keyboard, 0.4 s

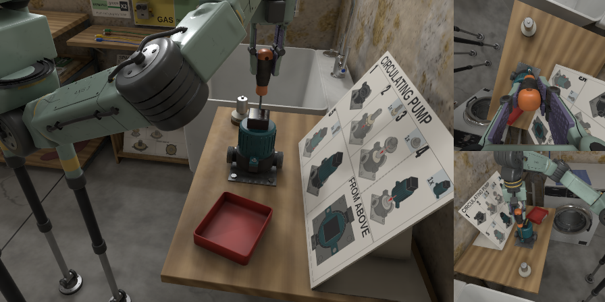R 86 276 685, 0 100 0, 98 0 18, 31. Base. Camera 511, 1 60 80, 100 -2 0

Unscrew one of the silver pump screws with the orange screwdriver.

> q50 x9
